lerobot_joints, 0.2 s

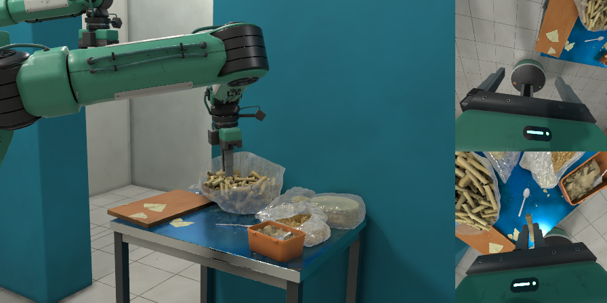R joints 106 49 -118 93 -84 71 -100, 643 -333 909, 8 -2 -100, -62 -78 -4, 11. L joints 113 23 -91 90 -69 98 -112, 575 56 1147, 0 0 -100, 0 -100 0, 110. Torso joints 593. Camera -470 -1044 1237, 82 53 -20, 54 -84 2
{"right_j1.pos": 105.7, "right_j2.pos": 49.4, "right_j3.pos": -117.7, "right_j4.pos": 93.2, "right_j5.pos": -84.4, "right_j6.pos": 71.0, "right_j7.pos": -100.1, "right_grip.pos": 10, "left_j1.pos": 113.1, "left_j2.pos": 23.2, "left_j3.pos": -91.3, "left_j4.pos": 89.9, "left_j5.pos": -68.8, "left_j6.pos": 97.7, "left_j7.pos": -112.1, "left_grip.pos": 100, "t1.pos": 593.3}

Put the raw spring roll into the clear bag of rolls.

{"right_j1.pos": 103.4, "right_j2.pos": 42.1, "right_j3.pos": -116.2, "right_j4.pos": 83.8, "right_j5.pos": -83.1, "right_j6.pos": 70.5, "right_j7.pos": -100.0, "right_grip.pos": 10, "left_j1.pos": 113.1, "left_j2.pos": 23.2, "left_j3.pos": -91.3, "left_j4.pos": 90.0, "left_j5.pos": -68.7, "left_j6.pos": 97.7, "left_j7.pos": -112.0, "left_grip.pos": 100, "t1.pos": 593.4}
